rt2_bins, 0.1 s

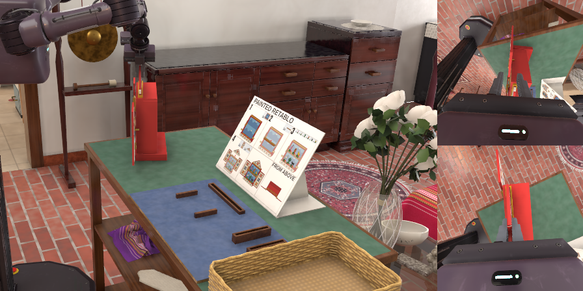R 458 146 310, 5 42 -91, 99 -12 0, 7. L 457 361 305, -5 -42 -91, 99 -11 0, 29. Base. Camera 241 -1856 825, 24 90 -37, 97 -24 4

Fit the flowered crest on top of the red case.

0 128 127 128 128 128 128 255 128 128 128 128 128 128 189 128 128 128
